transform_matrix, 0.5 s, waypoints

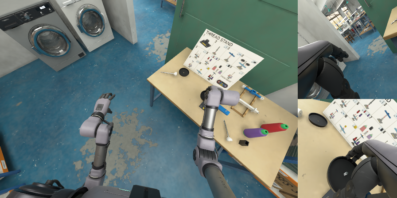R 577 -348 104, -1 0 -100, 97 -25 -1, 82, tips 15 0 124, 25 96 125, 5 97 125, -12 43 56, -28 40 51. L 408 291 119, 43 6 -90, -90 -4 -43, 96, tips 15 12 123, 26 -105 124, 5 -106 125, -16 -106 122, -40 -102 103. Base. Head 9 67. Camera 218 9 739, 39 6 -92, 16 -99 0
right matrix: 0.251 0.968 -0.006 0.577 0.968 -0.251 0.001 -0.348 0.000 -0.006 -1.000 0.104; gripper: 0.082; thumb: 0.015 0.000 0.124; index: 0.025 0.096 0.125; middle: 0.005 0.097 0.125; ring: -0.012 0.043 0.056; little: -0.028 0.040 0.051
left matrix: 0.063 -0.903 0.426 0.408 -0.997 -0.041 0.061 0.291 -0.038 -0.428 -0.903 0.119; gripper: 0.096; thumb: 0.015 0.012 0.123; index: 0.026 -0.105 0.124; middle: 0.005 -0.106 0.125; ring: -0.016 -0.106 0.122; little: -0.040 -0.102 0.103
base: 0.000 0.000 0.000
head: 0.160 1.163

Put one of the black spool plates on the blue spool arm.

right matrix: 0.250 0.968 0.004 0.577 0.968 -0.250 0.003 -0.348 0.004 0.003 -1.000 0.104; gripper: 0.089; thumb: 0.015 -0.005 0.124; index: 0.025 0.101 0.125; middle: 0.005 0.102 0.125; ring: -0.012 0.042 0.056
left matrix: 0.063 -0.903 0.426 0.408 -0.997 -0.041 0.061 0.291 -0.038 -0.428 -0.903 0.120
